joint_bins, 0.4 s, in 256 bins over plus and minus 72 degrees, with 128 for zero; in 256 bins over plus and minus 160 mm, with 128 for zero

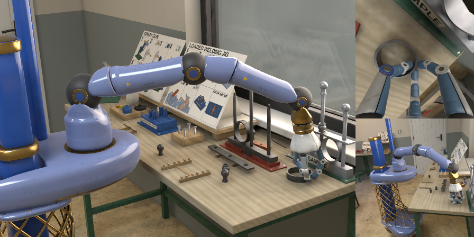R joints 34 73 7 42 -7 56 53, 637 -354 20, 13 -7 -99, 13 -99 9, 12, tips 0 -13 147, 13 7 147, -12 7 147. Torso joints 526. Base. Camera -398 -1481 710, 44 84 -31, 88 -47 -5

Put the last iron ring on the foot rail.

128 128 128 128 128 128 128 0 128 131 127 124 126 127 130 126 127 128 128 128 128
